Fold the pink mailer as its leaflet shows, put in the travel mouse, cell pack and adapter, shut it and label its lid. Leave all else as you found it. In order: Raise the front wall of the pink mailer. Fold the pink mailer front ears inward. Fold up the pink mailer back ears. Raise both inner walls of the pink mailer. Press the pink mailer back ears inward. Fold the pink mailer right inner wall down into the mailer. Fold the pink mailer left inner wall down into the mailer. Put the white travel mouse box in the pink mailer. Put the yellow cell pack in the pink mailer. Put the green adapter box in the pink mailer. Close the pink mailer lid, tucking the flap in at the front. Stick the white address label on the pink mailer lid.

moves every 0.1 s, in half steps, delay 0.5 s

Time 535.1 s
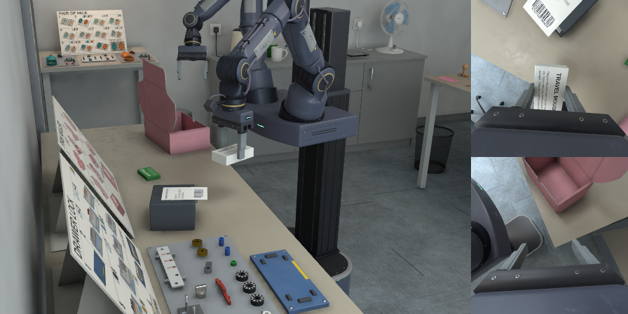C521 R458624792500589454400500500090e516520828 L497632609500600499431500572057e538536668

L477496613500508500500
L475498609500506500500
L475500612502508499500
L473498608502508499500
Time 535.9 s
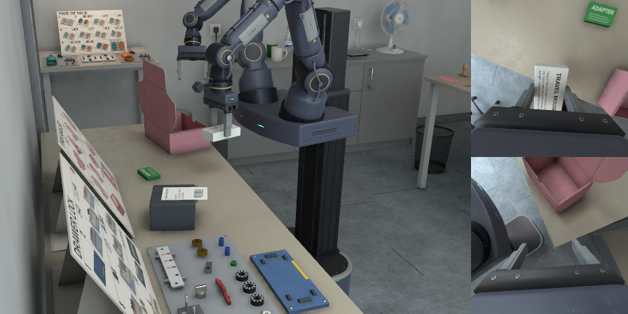C521 R458624792500589454400500500090e516520828 L488632651500600499438500579057e542525683

L451500598501506502500
L440500594503508501500
L436502587502508499500e448516547
L432506585500506500500
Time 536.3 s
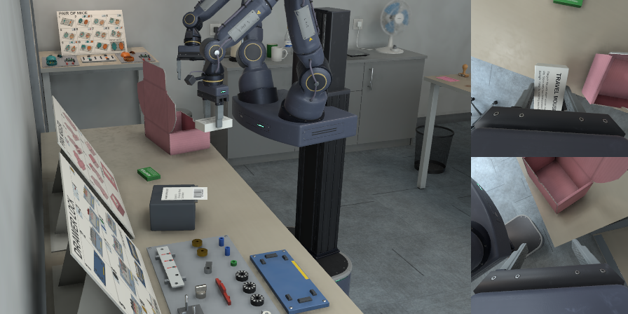C521 R458624792500589454400500500090e516520828 L482632673500600499443501582057e540524691

L432512583
L437526576501502502500
L445538567
L466530542
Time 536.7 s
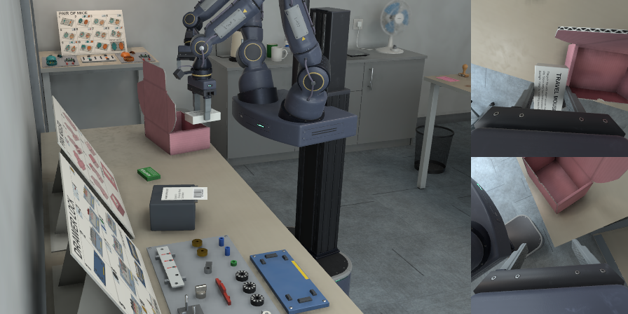C521 R458624792500589454400500500090e516520828 L471633694500600500447500585057e532525699

L486514519
hold
hold
hold
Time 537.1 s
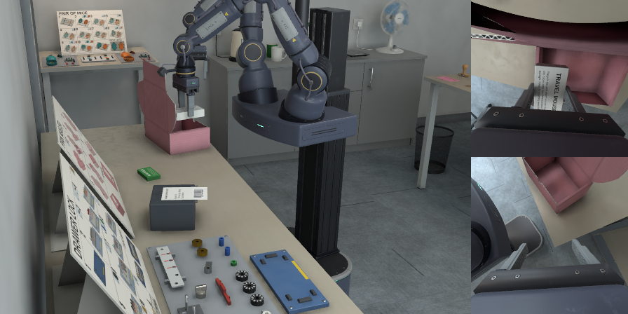C521 R458624792500589454400500500090e516520828 L457636711501600500450501586057e520530709

hold
hold
L503498496
L504500495
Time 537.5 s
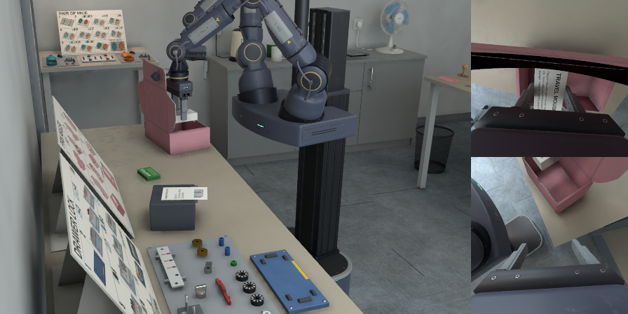C521 R458624792500589454400500500090e516520828 L452640717500600500450500586057e514534712

hold
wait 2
L506524499
L510550497500502500500
L509564495
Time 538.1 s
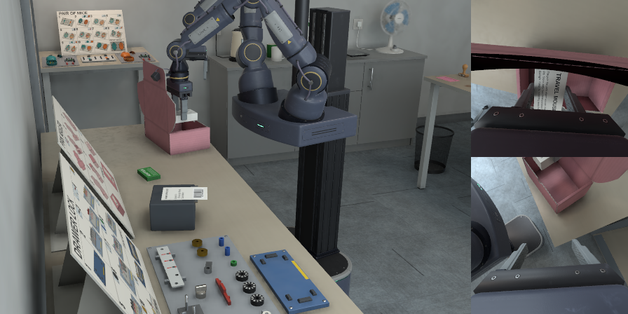C521 R458624792500589454400500500090e516520828 L452640716500600500450500587057e514534712

L504560498
L503560501
L503556501
L504540498
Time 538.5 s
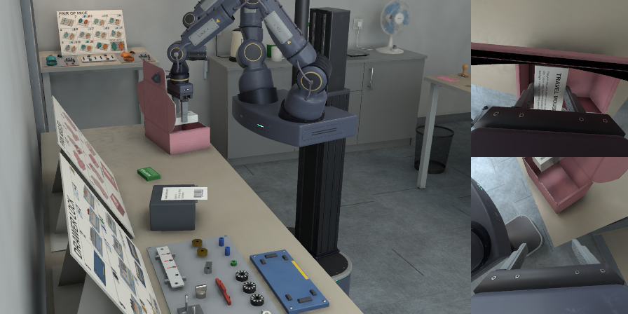C521 R458624792500589454400500500090e516520828 L453644716500600500450500587057e514534712

L502524499
L502514499
L502512499500500500510
L502508499500500500508
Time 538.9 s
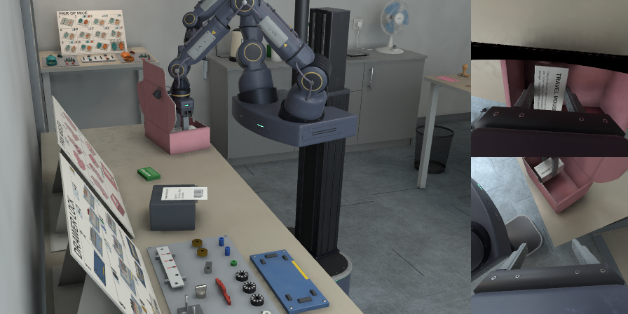C521 R458624792500589454400500500090e516520828 L453657716500600500451500587057e508540712

hold
hold
hold
hold
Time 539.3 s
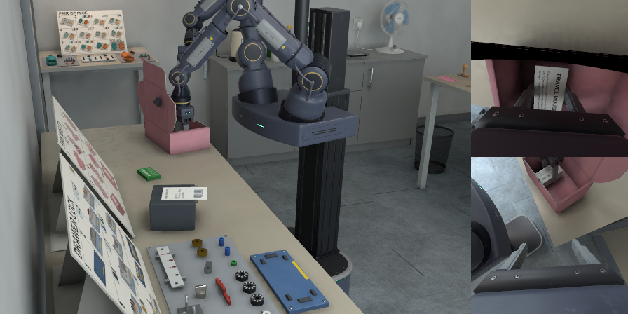C521 R458624792500589454400500500090e516520828 L453662716500600500451500587057e504544712

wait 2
L502478499
L502454499
L502424499
L504406500
L505392497
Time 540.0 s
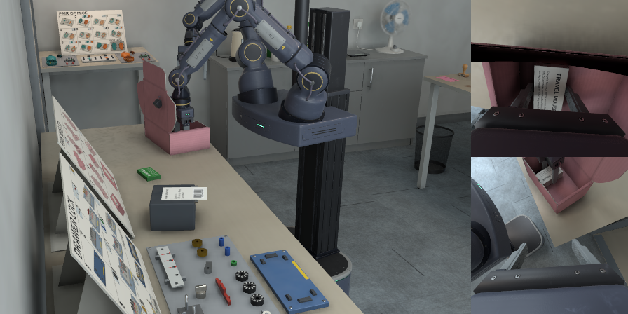C521 R458624792500589454400500500090e516520828 L453663716500600500451500587065e504544712

L509392488
L526418461500498500500
L544450430498496501500
L559478408496492502500
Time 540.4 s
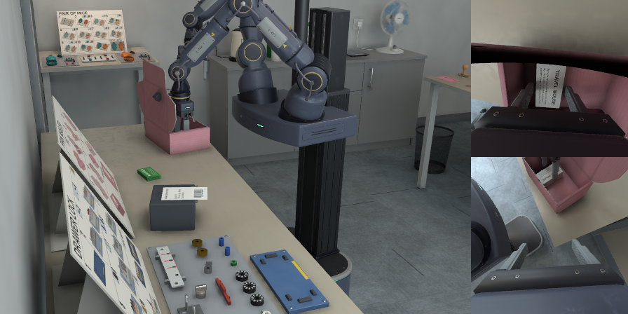C521 R458624792500589454400500500090e516520828 L453655716500600500451500587065e508540712

L562492400496486505500
L563500399496484505500
L557500400494484506503
L544500396493484504500
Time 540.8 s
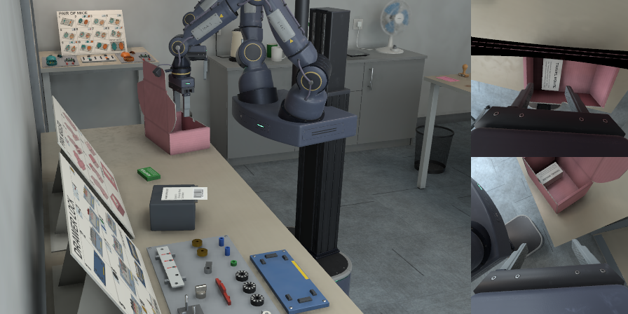C521 R458624793500589454400500500090e516520828 L456634711500600500450500587065e522529707

L528502389493482504500
L510504385496482505500
L498504385494484506500
L489502385494484506500
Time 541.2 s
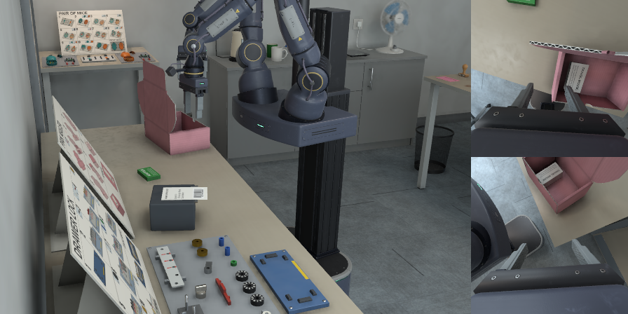C521 R458624792500589454400500500090e516520828 L467632693497600497443501582065e530525701

L483502386494484506503
L477502387494482506500
L475504388494484506500
L472504387494484506500
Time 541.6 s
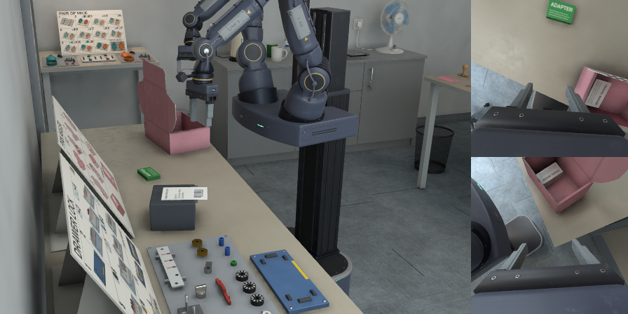C521 R458624792500589454400500500090e516520828 L472633668494600493433501574068e533526692

L473504392494484506500
L471502388494482506500
L470502391494482506500
L469504389492484507500
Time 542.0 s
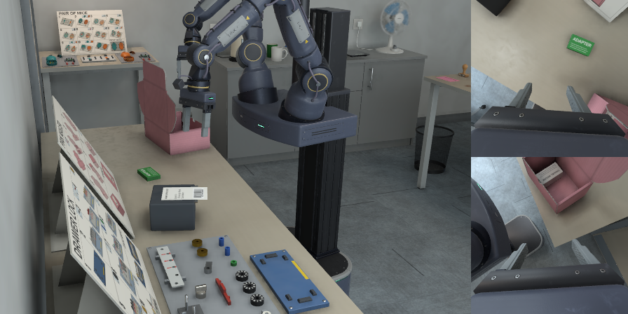C521 R458624792500589454400500500090e516520828 L469633648492599489426502567071e529530686

L468504392492484507500
L469502394494484506500
L472502403494486506500
L483502436496490505500
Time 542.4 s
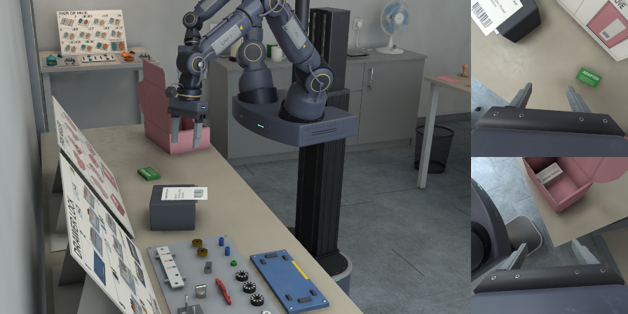C521 R458624792500589454400500500090e516520828 L463634625491598484418501558071e522539677

L494500472
hold
L500498500
hold
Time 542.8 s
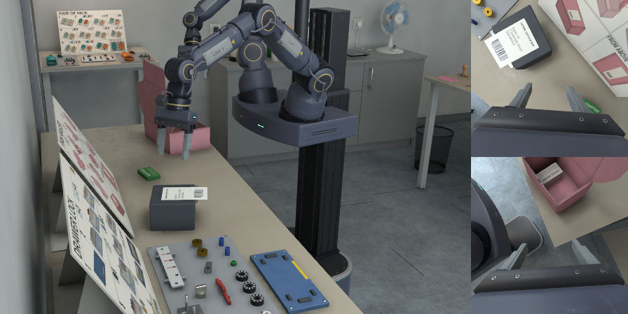C521 R458624792500589454400500500090e516520828 L456635603489597479412501547071e515552667

hold
hold
hold
L501496502
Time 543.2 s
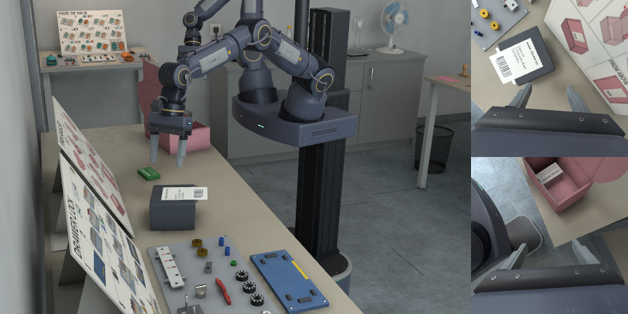C521 R458623792500589454400500500090e516520828 L454636594489597477410500544071e513560663

hold
L502498504
hold
L501498502
hold
B500501500
B501505500
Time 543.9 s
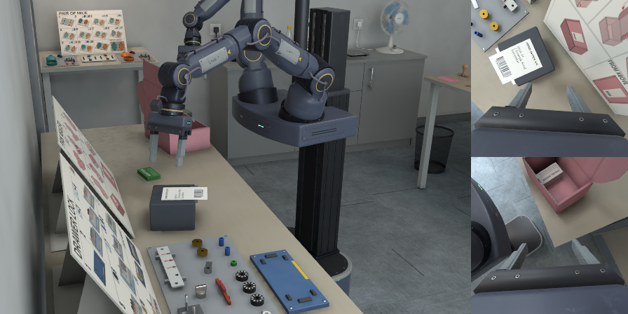C521 R458624792500589454400500500090e516520828 L454636594488597477410500544071e513560663

B503512500
B505519500
B507525500
B508531500
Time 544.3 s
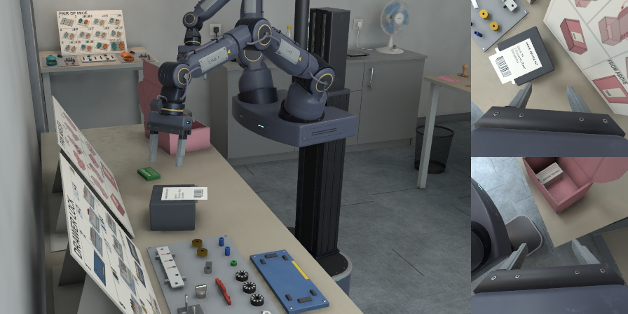C521 R458624792500589454400500500090e516520828 L454636594488597477410500544071e513560663

B510537500
B511542500
B512548500
B513553500
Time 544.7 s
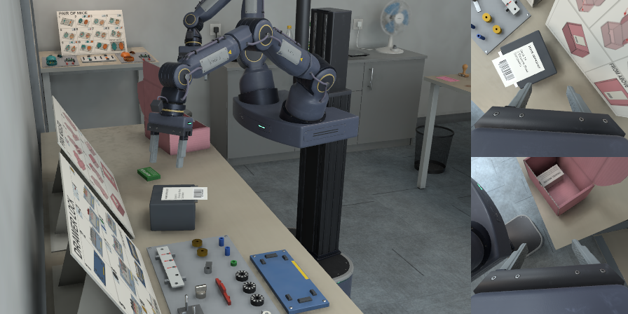C521 R459624787500589454400500500090e518520821 L455636589489597477410500544071e515560656

L504500498500500500500 B515557501
B516561501
B517564500
B518569500
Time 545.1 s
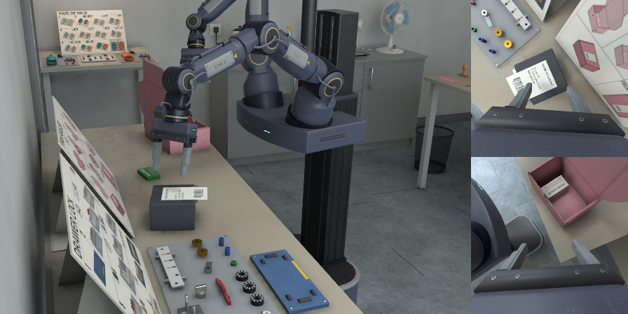C521 R463624774500589454400500500090e521520810 L459636576488597477410500544071e518560645

B518570500
B519573500
B519574500
B519576501
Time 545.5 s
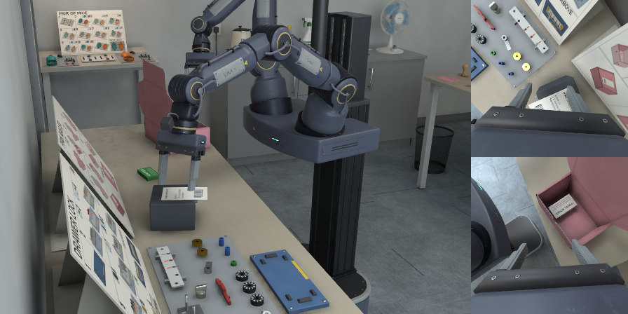C521 R469624751500589454400500500090e528520787 L465636553489597477410500543071e525560622

B519577500
B519575500
B520576500
B520574501
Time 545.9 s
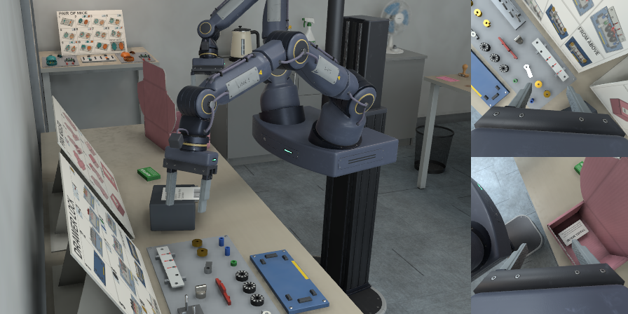C521 R478624719500589454400500500090e538520751 L475636521489597477410500543071e535560586

B519570500
B518570500
B517566500
B516563501
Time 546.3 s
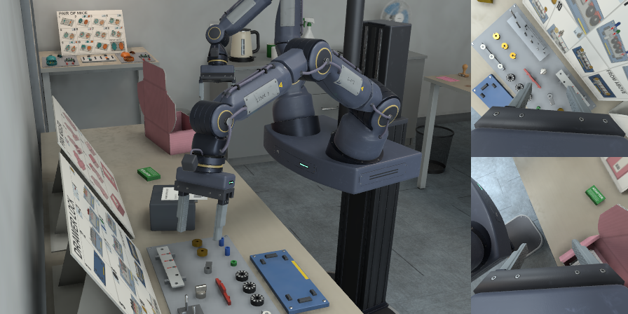C521 R487624688500589454400500500090e547520720 L484636490489597476410500543071e544560555

B515559500
B514555500
B513550500
B511544501
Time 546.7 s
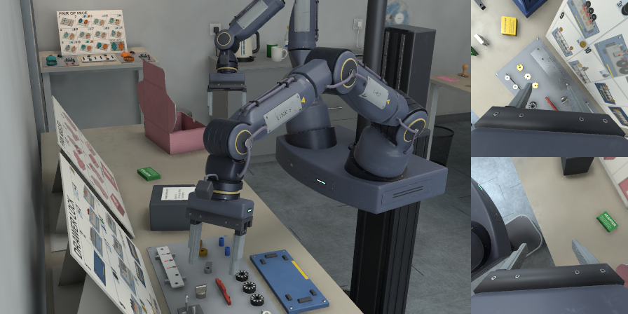C521 R494624662500589454400500499090e553520699 L491636464489597477410500543071e550560534

B510540500
L502496504 B509534500
B507527500
B505520500
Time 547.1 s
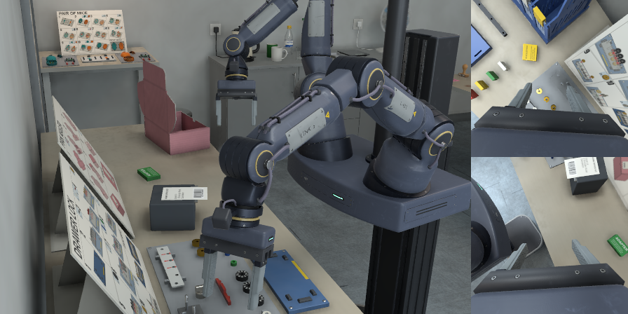C521 R502623635500589455400500499090e561520670 L499636438489597477410500543071e559560504

B504515500
B502507500
hold
hold
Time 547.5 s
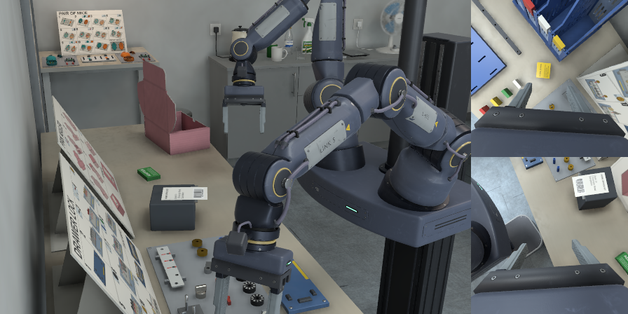C521 R507623621500589455400500499090e565520658 L503636423489597477410500543071e562560493

hold
hold
hold
L500524500
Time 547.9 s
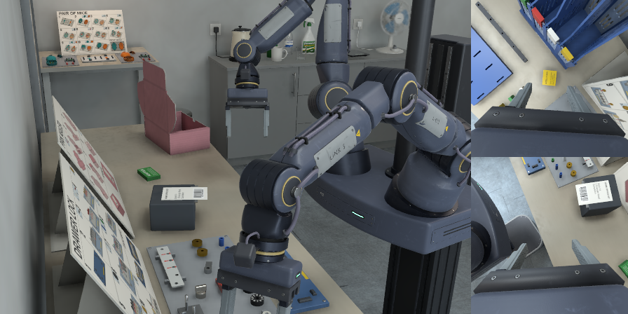C521 R508623615500589455400500499090e567520652 L505636417489597477410500543071e564560486

L500548500
L500566500
L499562498500502500500
L499560498
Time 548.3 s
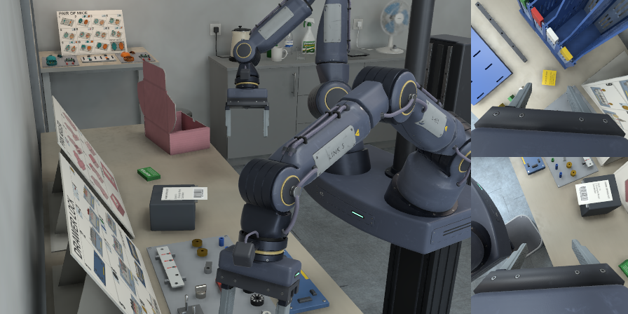C521 R508624615500589454400500499090e566520652 L505636418489597477410500543071e564560487

L499554498
L499534498
L500514500
hold
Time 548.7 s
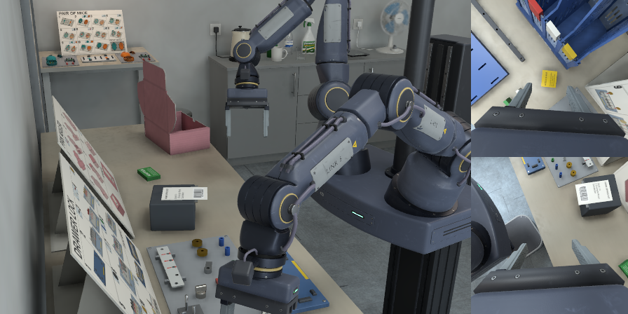C521 R508624615500589454400500499090e566520652 L504644417489597477410500543071e562564485

hold
hold
L503518501500500500497
L503536501500500500493
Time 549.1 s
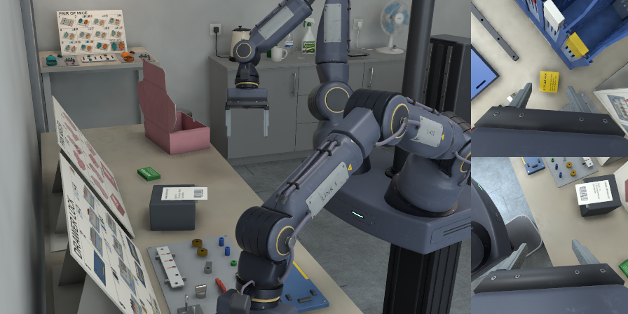C521 R508624615500589454400500499090e566520652 L504655417489597477410500544071e561570484

L504546500
L503538501
L503524501
hold
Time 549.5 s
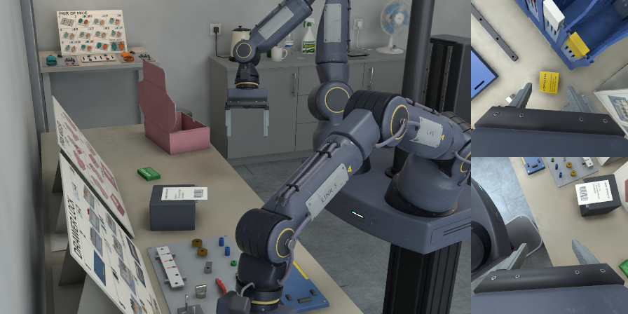C521 R508624615500589454400500499090e567520652 L504655417489597477410500544071e560570484

hold
L501498502500500500470
hold
hold
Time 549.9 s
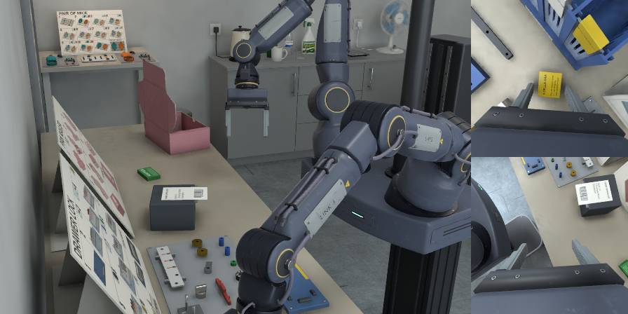C521 R508624615500589454400500499090e566520652 L504664417489597477410500544064e559574482

L503500501
L503498501
L503488501
L503474501
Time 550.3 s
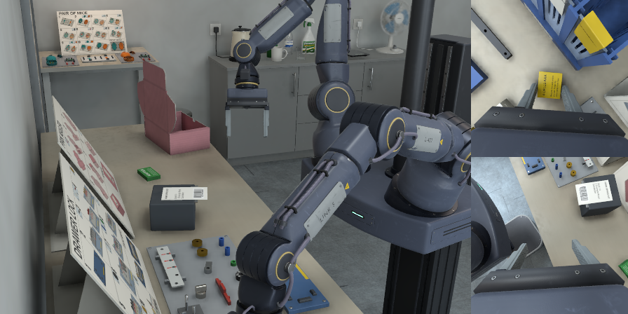C521 R508624615500589454400500499090e566520652 L504665417489597477410500544046e559575482

L501450502
L502432504
L507414508
L511412512
L513410516
L513416516
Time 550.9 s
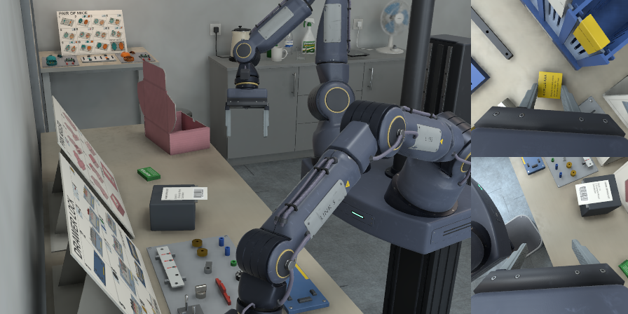C521 R508624615500589454400500499090e566520652 L504663417489597477410500544045e560574483

L508442511
L505472504
L503494501500500500500
hold
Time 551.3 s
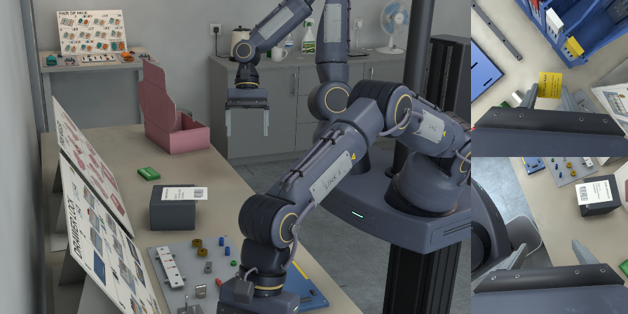C521 R508624615500589454400500499090e566520652 L505645418489597477410500544045e564561486

hold
hold
B500499500
B499494500
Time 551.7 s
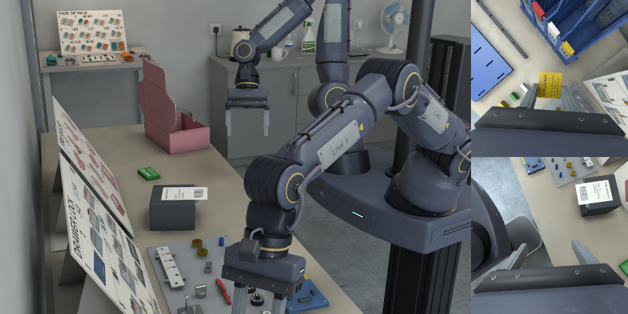C521 R508624615500589454400500499090e566520652 L507635420489597477410500544045e565557488

B497488500
B495481500
B493475500
B491468500
B490461500
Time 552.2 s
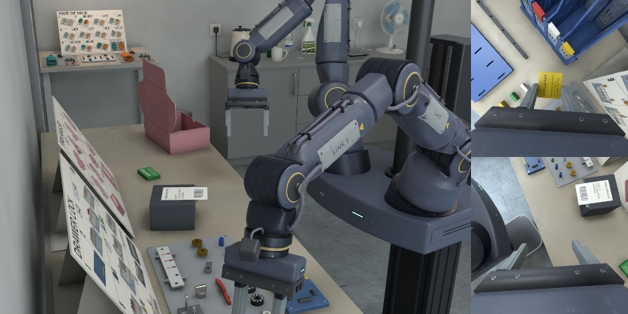C521 R508623615500589454400500499090e566520652 L507635420489597477410500544045e565556488

B489456500
B488450500
B486445500
B485442501
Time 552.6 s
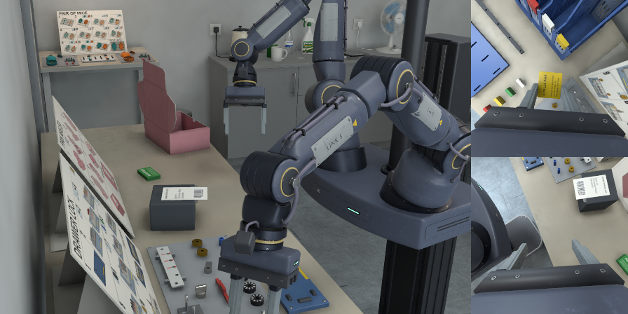C521 R506623624500589455400500499090e564520662 L504636428489597477410500544045e563556498

B484438501
B483434500
B482430500
B481428500
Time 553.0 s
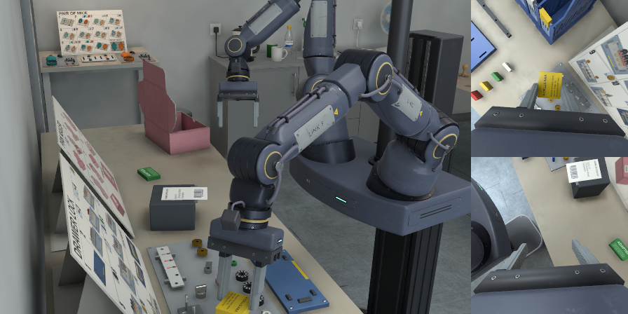C521 R500623642500589455400500499090e558520682 L499636447489597477410500544045e557556518

B481427500
B481424500
B481424500
B480424500
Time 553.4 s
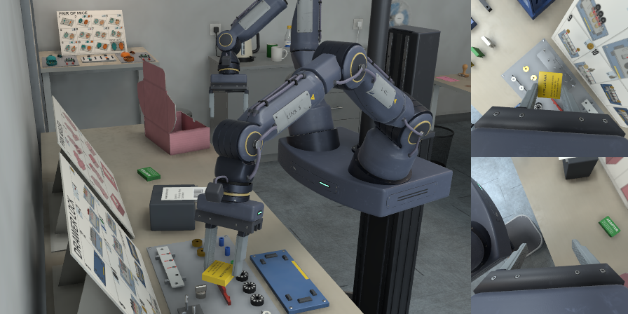C521 R494623664500589455400500499090e552520701 L493636468489597477410500544045e551556537

B480425501
B481425501
B482427500
B482432500
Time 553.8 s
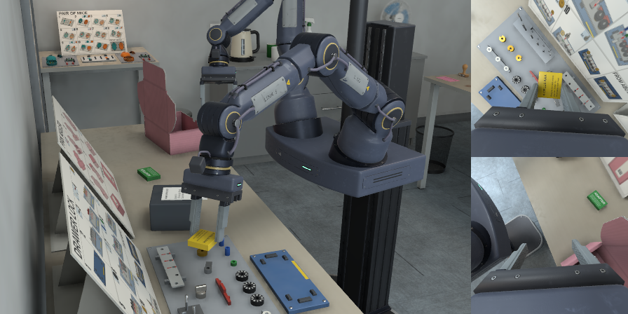C521 R484623698500589454400500499090e541520738 L483635502489597477410500544045e540556574

B483433500
B484436500
B485440500
B486446500
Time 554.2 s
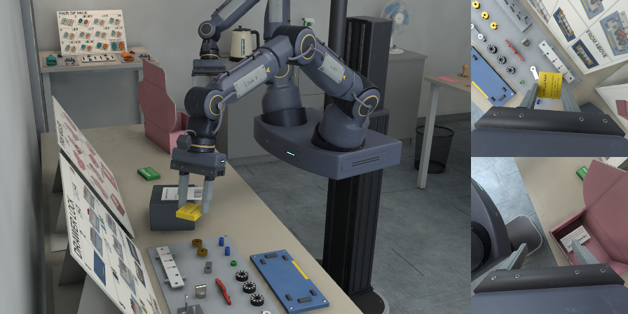C521 R475624728501589454400500499090e532520768 L474635533489597477410500544045e532556604

B487451500
B489457500
B490462501
B492469500
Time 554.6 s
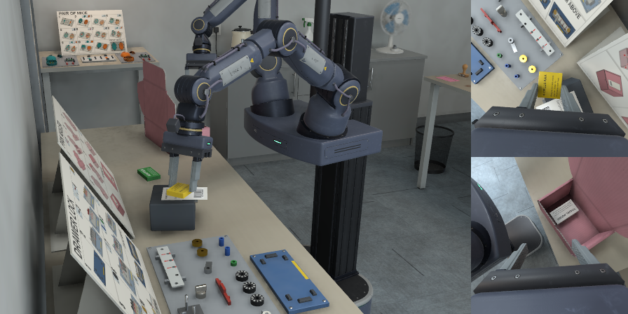C521 R468623752501589454400500499090e526520788 L467635556489597477410500544045e526556624

B493474500
B495481500
B497487500
hold
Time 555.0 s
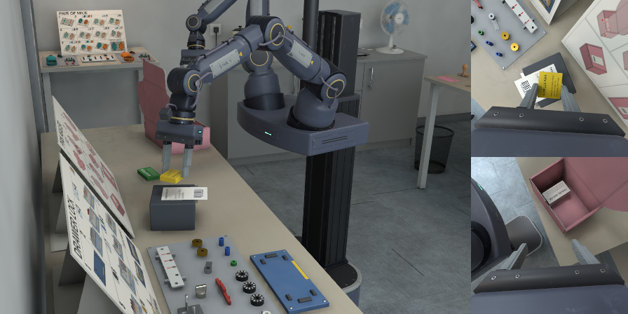C521 R462624772501589454400500499090e520520809 L462635577489597477410500544045e520556645

hold
hold
hold
hold
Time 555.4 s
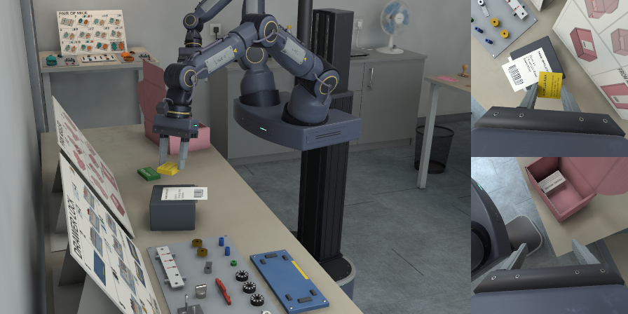C521 R459624783501589454400500499090e517520819 L458635588489597477410500544045e517556655

L512496546500502500500
L522496590500504500500
L528490617498508501500
L529492616500512500500
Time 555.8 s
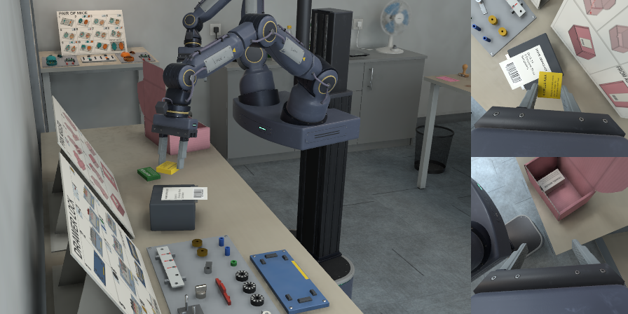C521 R459624784501589454400500499090e517520821 L458636589489597477410500544045e516556657

L528494614502514499500
L528496610502514499500
L527496615502516499500
L528496617500516500500
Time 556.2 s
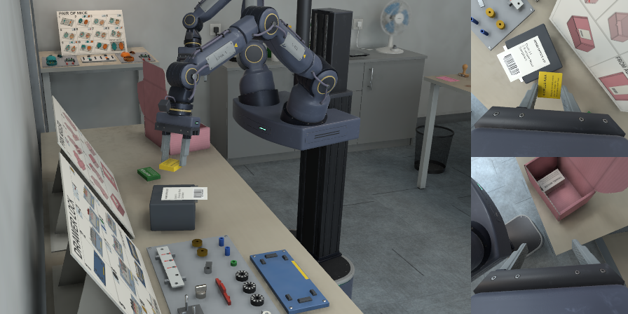C521 R459624784501589454400500499090e517520821 L460635597488597477411500545045e519549662

L525494616500516500500
L521494614502516499500
L518496616502516499500
L512496614500514500500
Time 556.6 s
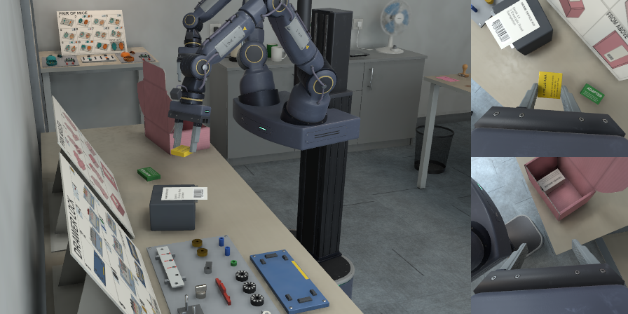C521 R459624784501589454400500499090e517520821 L465634620486597478415500553045e526535673

L508496614500514500500
L502496615500516500500
L493498616502516499500
L485498613502516499500
